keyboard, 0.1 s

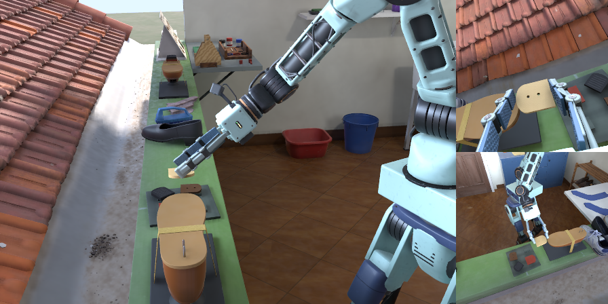R -107 436 964, -78 60 -20, -14 15 98, 66. Base. Camera 609, -1 39 92, 100 2 0

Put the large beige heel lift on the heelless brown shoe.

> a1 r7 s23 i1 x10
